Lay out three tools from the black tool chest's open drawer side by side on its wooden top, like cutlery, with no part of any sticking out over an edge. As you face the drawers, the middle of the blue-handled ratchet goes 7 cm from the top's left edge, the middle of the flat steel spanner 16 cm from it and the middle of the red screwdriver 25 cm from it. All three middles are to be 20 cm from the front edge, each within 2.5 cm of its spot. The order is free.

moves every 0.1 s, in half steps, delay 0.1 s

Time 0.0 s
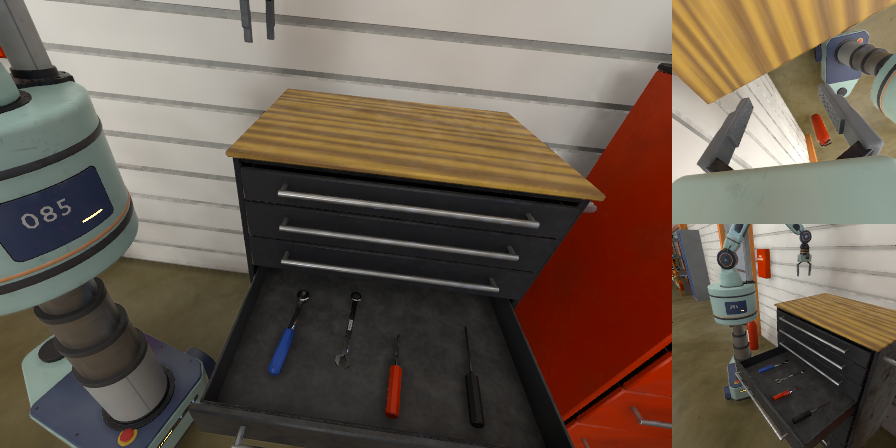C537 R458522453500600500463500407080e408407395

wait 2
Re510500491
Re517500486
R500500498500500500460
R503504485e514498482
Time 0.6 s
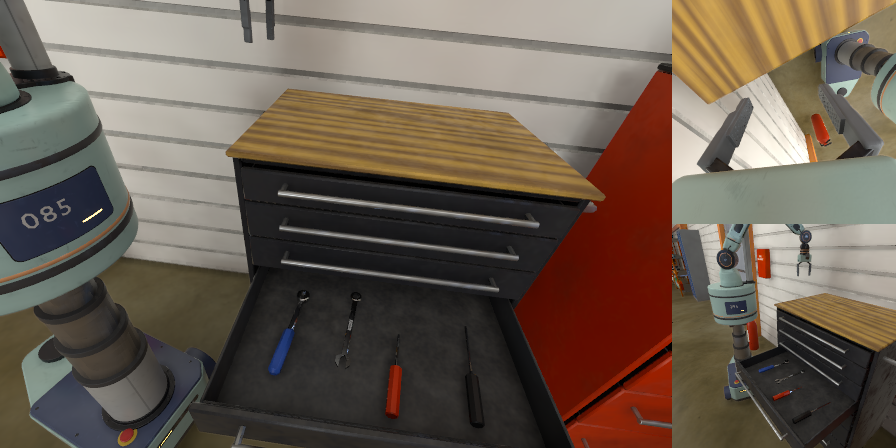C537 R458522453500600500463500407076e409407394

R505510468500498500500
R512520440500494500500
R519528415500488500500e520490456
R521536398500476500500e526490447
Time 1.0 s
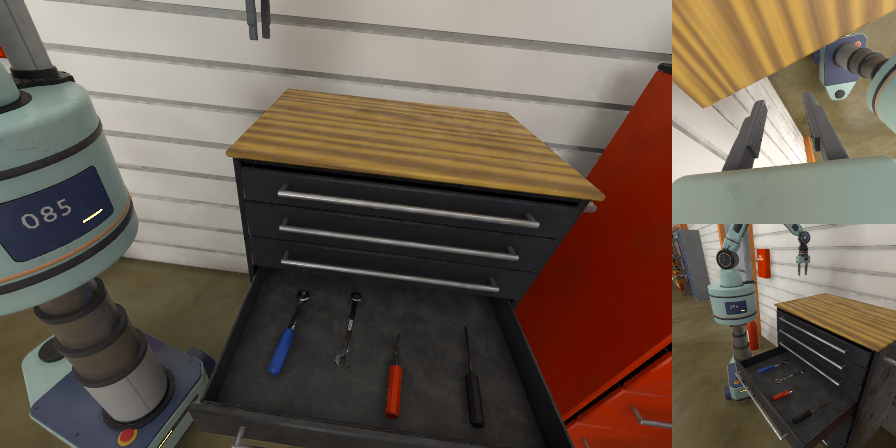C537 R460525446500600500465500406040e411407390

R523538390500466500500e523490447
R522538392500460500500e517492457
R520534403500456500500
R516532412500454500500
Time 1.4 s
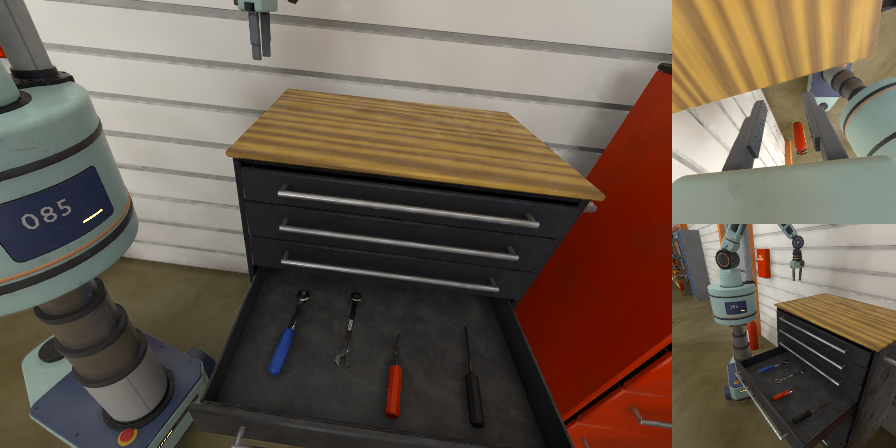C537 R464531428500600500484500401040e415405382

R517528416500454500500
R516528418500454500500
R516528420500454500500
R516528420500454500500
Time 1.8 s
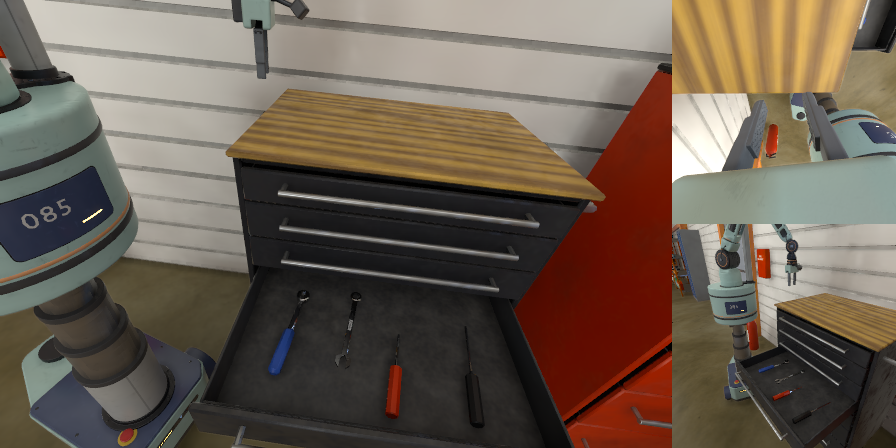C537 R467537413500600500512500401040e419404375

R518528420500454500500
R518528420500454500500
R516530420498454500500
R517532422500454500500
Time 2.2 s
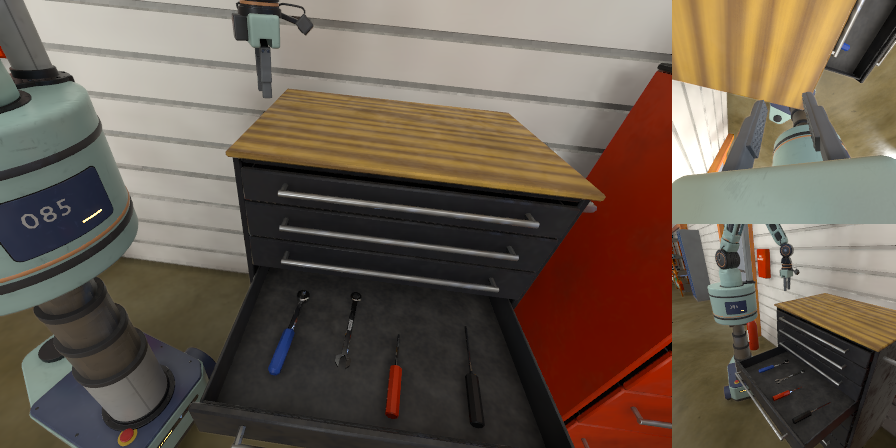C537 R470542399500600500539501408040e423405368

R517532422500454500500
R517536422500454498500
R515538425500454498500
R516540426500454498500
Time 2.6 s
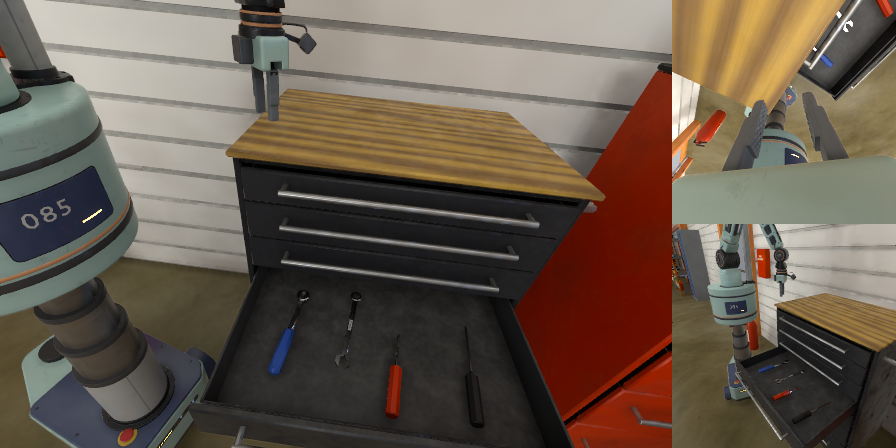C537 R473548386500600500563500422040e429408360

R516542428500456500500
R516546428500456500500
R515548431500454500500
R515552431500454500500
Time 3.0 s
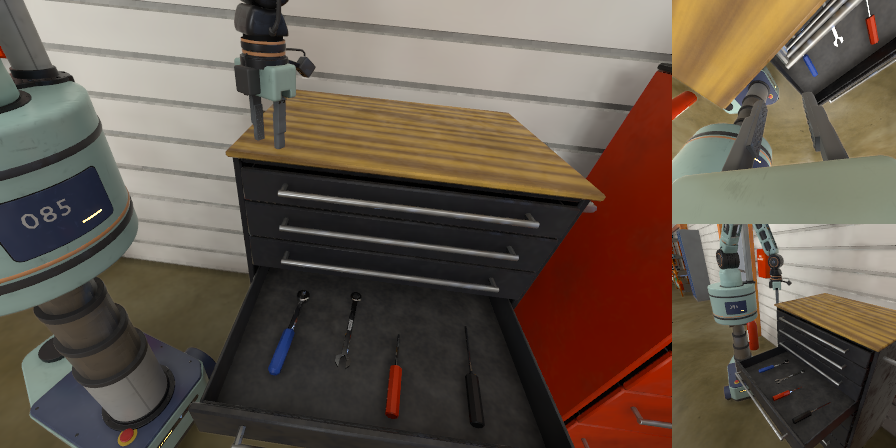C537 R476556373500600500581500442040e436412352

R516558428500454500500
R519570422500456500500
R520582417498460499500
R519590415500468498500
